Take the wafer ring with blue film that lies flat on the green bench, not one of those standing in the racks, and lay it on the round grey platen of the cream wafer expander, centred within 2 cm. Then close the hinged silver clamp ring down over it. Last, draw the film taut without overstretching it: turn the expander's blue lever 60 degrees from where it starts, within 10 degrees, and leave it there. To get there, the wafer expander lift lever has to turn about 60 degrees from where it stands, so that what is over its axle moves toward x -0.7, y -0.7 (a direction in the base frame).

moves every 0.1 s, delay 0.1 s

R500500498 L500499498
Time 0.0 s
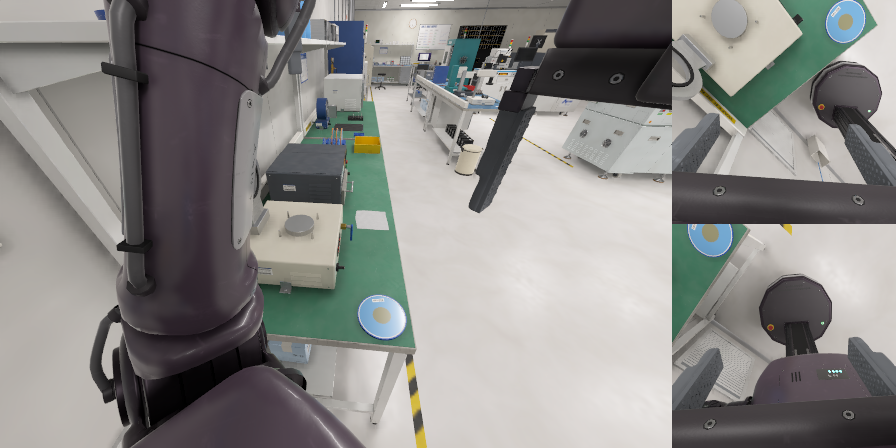C538 R539529284500600500564500423110e560488209 L474511377500600500564500423110e486487297

L494513507496501510500
L484533520489502526500
L479544526483504536500
L477543523479505537500
L474537514476505535500
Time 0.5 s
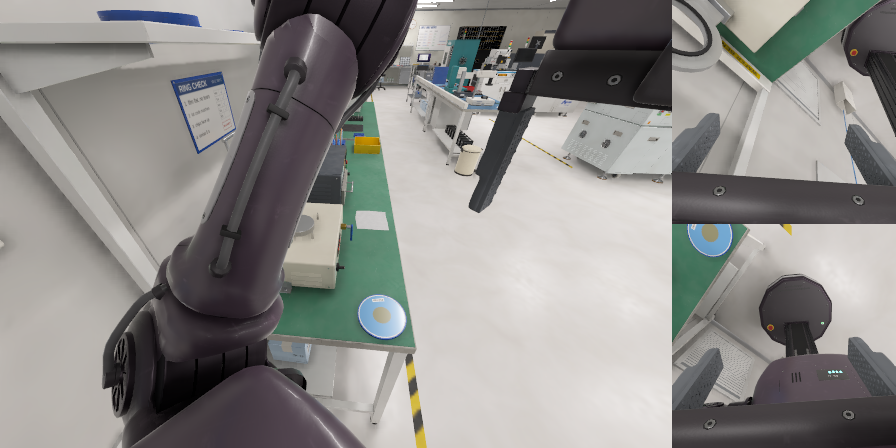C538 R540529284500600500564500423110e560488210 L467526386462591482558509419110e499497309

L472530506474505533500
R497498494 L473523499472504531500
L476519497470503530500
L480514496468502528500
L485509495467499527500
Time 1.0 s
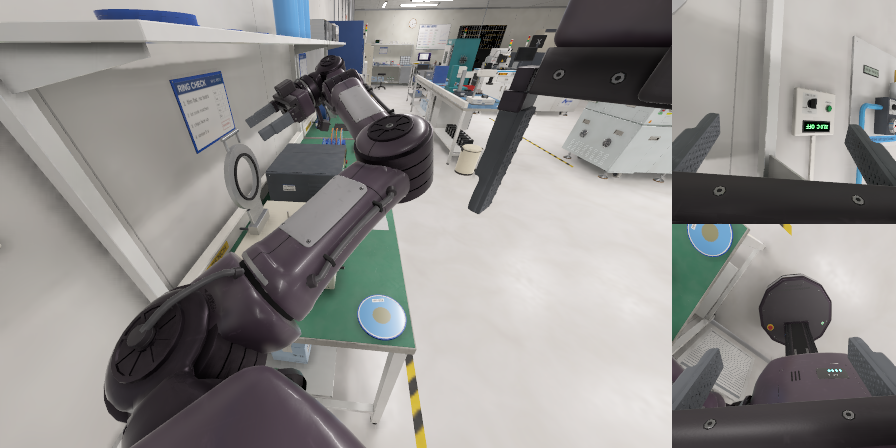C538 R539528283500600500564500423110e559488209 L452541388418527450550492414110e520540329

L490505494467496526500
L494501492466494524500
L500497489466490523500
L508495488467487523500
L516496489468485522500e469575489
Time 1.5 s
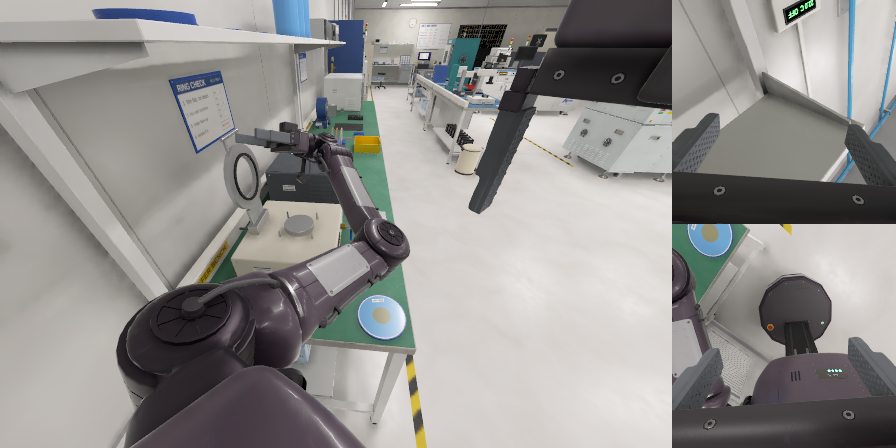C538 R539529283500600500564500423110e559488209 L451541384430454445571468437110e515585330

L524497489469483521500
L532500489471481520500
L539505488474479519500
L545510487476478518500
L550518485476478518500
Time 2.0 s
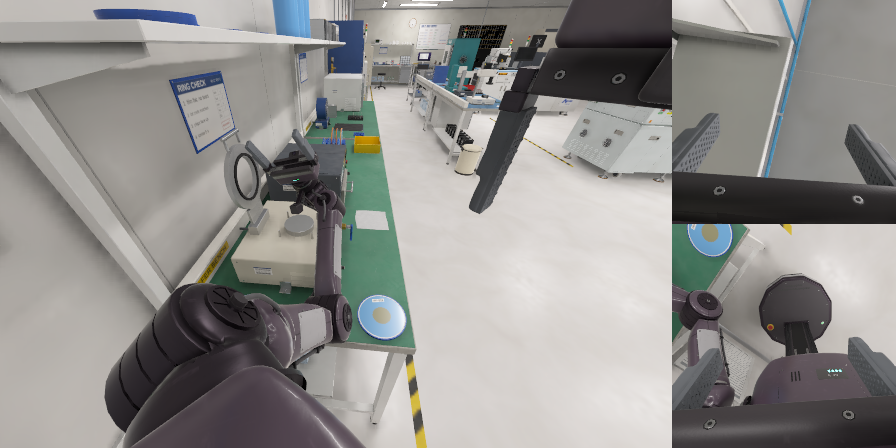C538 R539529283500600500564500423110e560488209 L470542379473410465596477486110e487620316

L553525485477477518500
L555531485477477519500e408509477
L556537484476477520500
L555542481477476522500
L552543478480475523500
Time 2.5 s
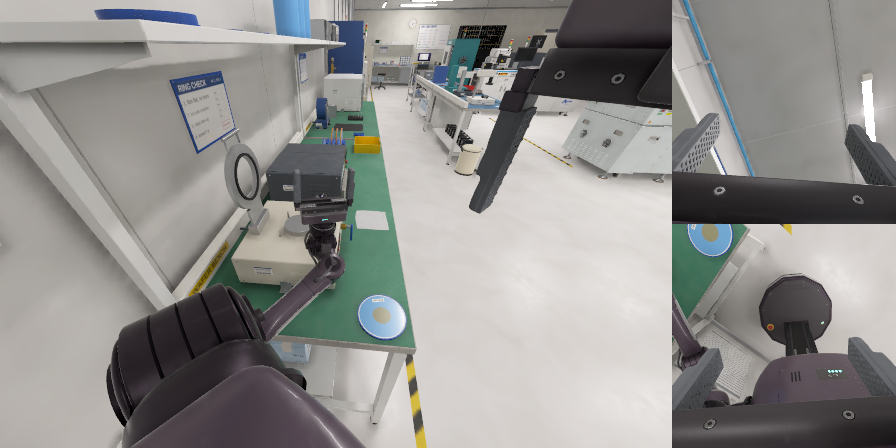C538 R539529283500600500564500423110e560488209 L500561371516401507593517531110e440623304

L546545475482474525500
L541548474482473527500
L533549476484474529500
L526549480485476531500
L522552485486478534500
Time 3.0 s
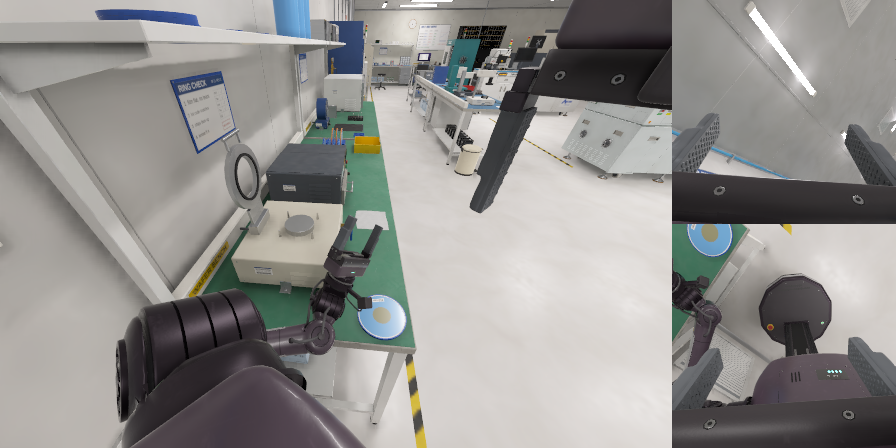C538 R540529284500600500564500423110e560488210 L521588359546429553547570553110e420612299

L520554489488481536500
L518556492489485538500
L518559494490488539500
L517560495492491540500
L516561497493494542500
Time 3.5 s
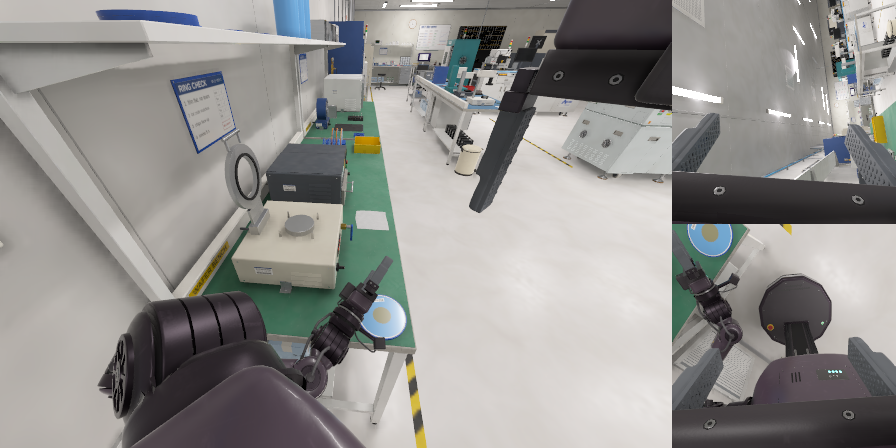C538 R540529284500600500564500423110e560488210 L531620356560483578473587540110e418611296

L515561501493497542500
L514558504493500541500
L511546503493504539500e514505517
L507533501493506537500
L502519498491508537500
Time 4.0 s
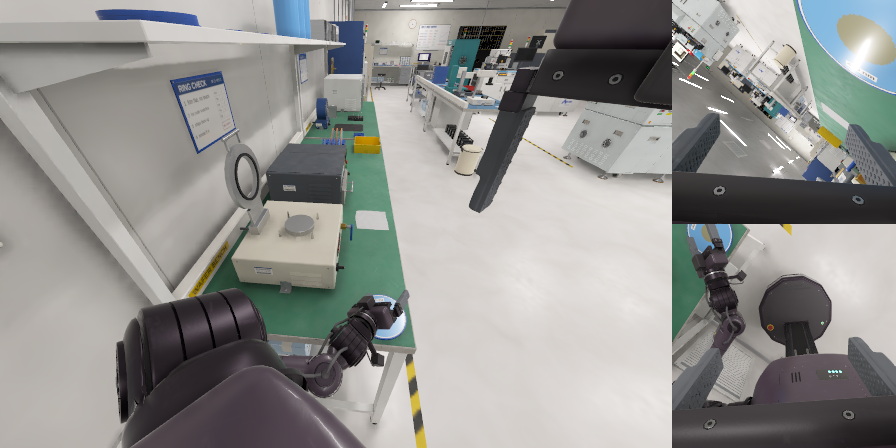C538 R540529284500600500564500423110e560488210 L537646357555533577422553533110e424615300

L498510496490510538500e510493530
L496507497491509536500e514497525
L496508500492507530500
L501512506495504519500
L505517511497502509500
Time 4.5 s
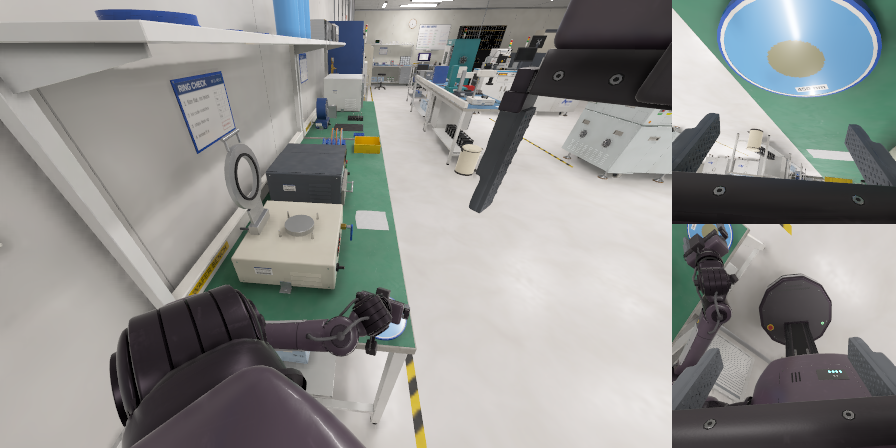C538 R540529284500600500564500423110e560488210 L537653357532572562409504542110e431615311

L507519514
L508520515
L508520517
L508518516
L505510509
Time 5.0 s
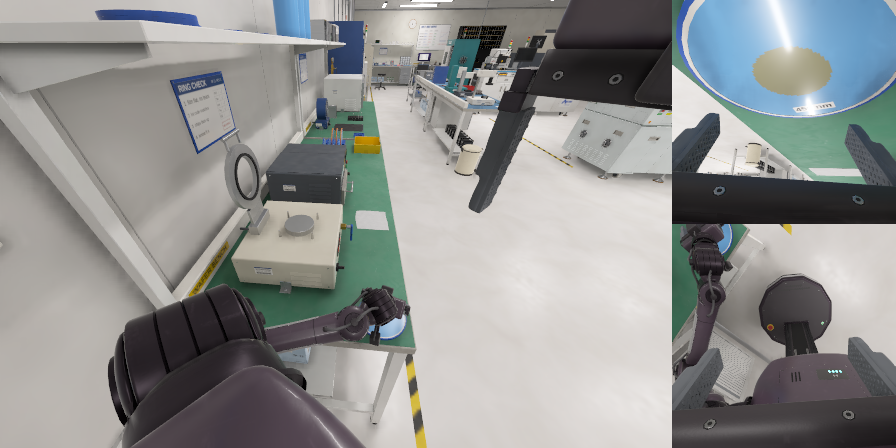C538 R539529284500600500564500423110e560488210 L541664367528575560409500543110e439622306

hold
L500499498
hold
hold
hold
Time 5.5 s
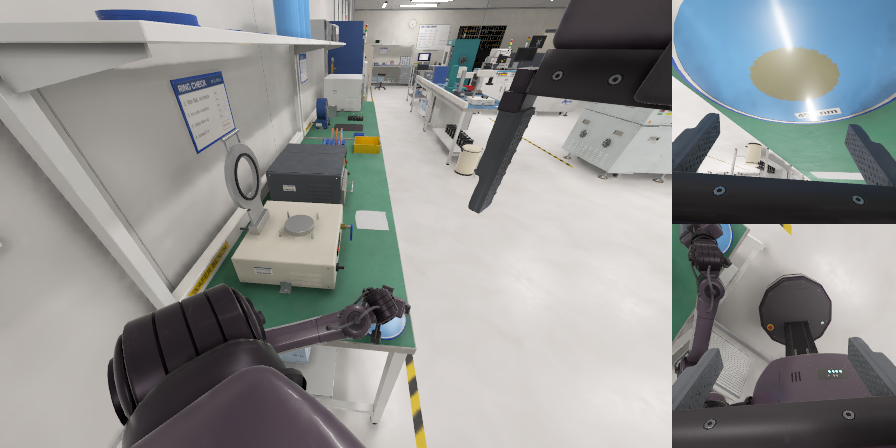C538 R539529284500600500564500423110e560488210 L542666368529575560410501543110e441623305

hold
L500498498
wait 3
L500500500
L501501502
L501502503e505503497
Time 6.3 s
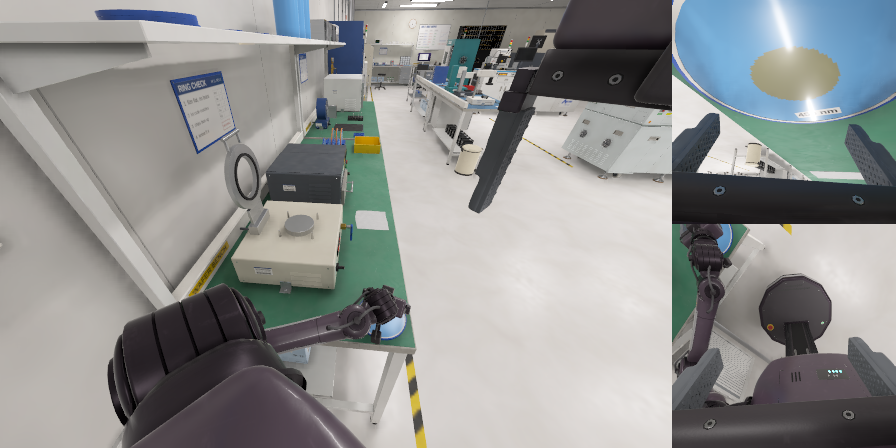C538 R539529284500600500564500423110e560488210 L542666368529575560410501543110e441623306

L502502502e505503497
L502503501e504502499
L501503502e504502500
L500504501e503502500
L500504500e502501500
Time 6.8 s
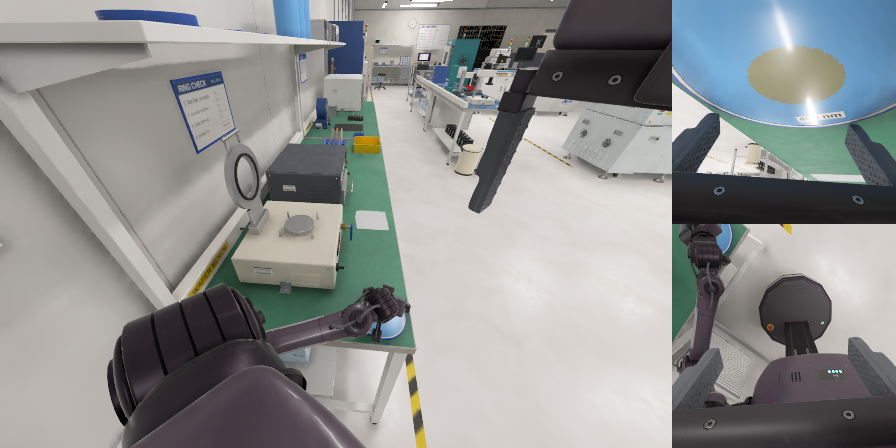C538 R539529284500600500564500423110e560488210 L543668370529575560409501543110e443624305

L500504499e502500500
L500505498e502501499
L500498498
hold
hold
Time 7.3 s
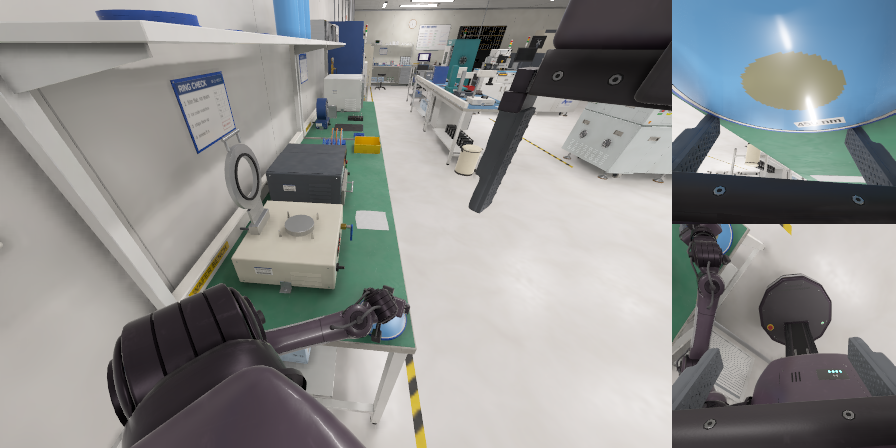C538 R539529284500600500564500423110e560488210 L543669371528574560410500543110e443624305

hold
hold
hold
L499498496
L497498492
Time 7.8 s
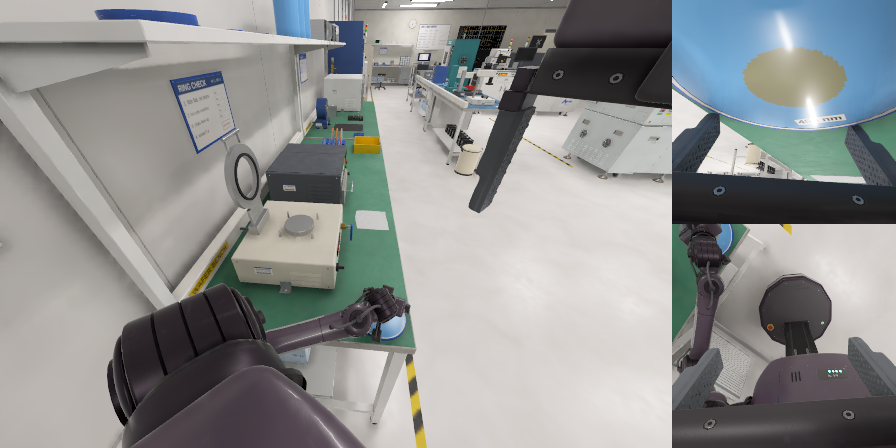C538 R539529284500600500564500423110e560488210 L543668370529575560409501543110e443624305

L495498486
L493499481
L491499478
L490499475
L491499476
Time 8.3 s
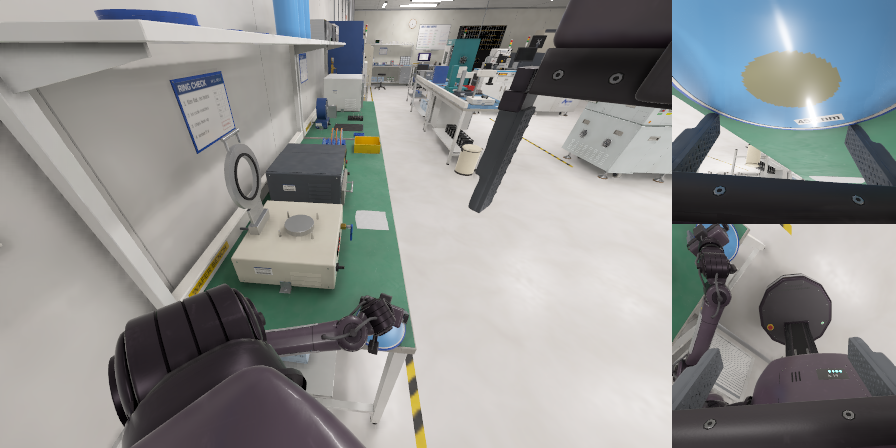C538 R539529284500600500564500423110e560488210 L539668361529574560410501543110e438621306

L492500480e493494506
L495500487e497497502
Le501500500
hold
hold
L499482496500500498497
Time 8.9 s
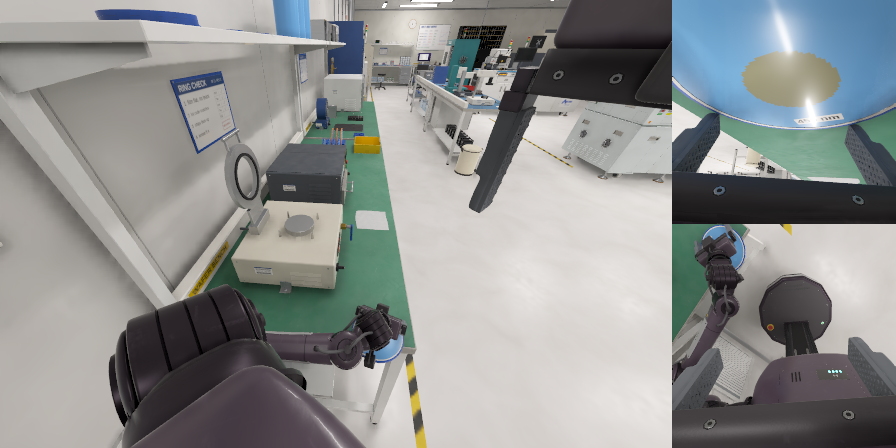C538 R539529284500600500564500423110e560488210 L536668355529574560409501542110e434618309

L496468492499499493484
L489474484497497484500e472496469
L482489476495495477477
L478495472494493473500
L478495472494493472486
